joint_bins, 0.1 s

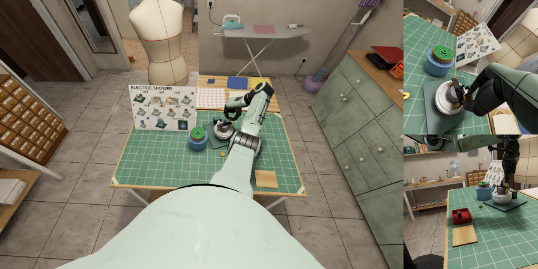R joints 22 51 44 37 -92 -83, 748 -142 1031, -1 0 -100, 45 89 -1, 8, tips 19 37 148, 21 74 150, 8 54 75, -13 51 67. Torso joints 780. Camera 103 4 1750, 58 3 -81, 5 -100 0

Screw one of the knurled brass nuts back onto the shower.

128 128 127 128 129 127 0 128 128 128 128 128 128 128 128 128 128 128 128 128
